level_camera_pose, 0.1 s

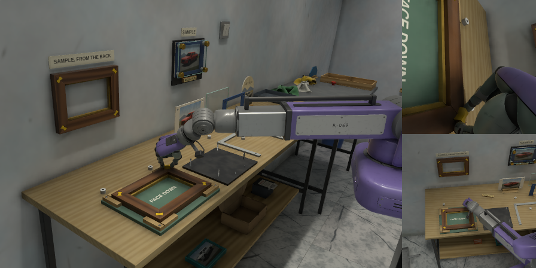R -83 532 1033, -2 88 47, -99 4 -12, 3, tips 15 30 122, 16 63 122, 7 33 74, -8 29 67, -17 30 59. Base. Camera 578, 2 37 93, 100 -6 0
R479633508498588547401504488003t500500500i500500500m500500500r500500500l500500500 B500500500

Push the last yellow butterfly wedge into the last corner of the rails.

R479633508498588547401504488004r500500499l501500500
